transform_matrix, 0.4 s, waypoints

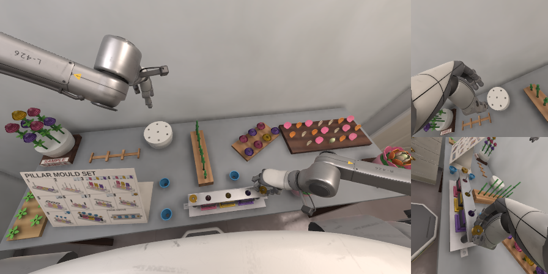R 306 -260 115, -1 0 -100, 57 82 -1, 22, tips 15 31 134, 26 68 135, 6 70 135, -11 46 61. L 584 139 382, 0 0 -100, -98 -17 0, 40, tips 14 -23 134, 25 -79 136, 6 -79 135, -11 -43 71. Base. Head -6 55. Camera 127 -9 785, 56 -6 -82, -11 -99 0
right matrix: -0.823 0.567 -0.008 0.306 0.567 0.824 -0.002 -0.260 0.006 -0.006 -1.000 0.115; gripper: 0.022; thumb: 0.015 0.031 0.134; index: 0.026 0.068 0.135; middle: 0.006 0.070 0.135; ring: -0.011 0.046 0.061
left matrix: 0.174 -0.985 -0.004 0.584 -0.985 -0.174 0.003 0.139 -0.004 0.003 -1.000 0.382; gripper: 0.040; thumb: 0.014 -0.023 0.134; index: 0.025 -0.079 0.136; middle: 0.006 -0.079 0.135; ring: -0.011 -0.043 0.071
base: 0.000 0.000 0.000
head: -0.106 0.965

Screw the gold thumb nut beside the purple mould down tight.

right matrix: -0.672 0.740 -0.006 0.306 0.740 0.672 -0.003 -0.260 0.002 -0.007 -1.000 0.115; gripper: 0.007; thumb: 0.017 0.051 0.128; index: 0.024 0.059 0.132; middle: 0.006 0.061 0.132
left matrix: 0.175 -0.985 -0.003 0.583 -0.985 -0.175 0.002 0.139 -0.003 0.003 -1.000 0.382
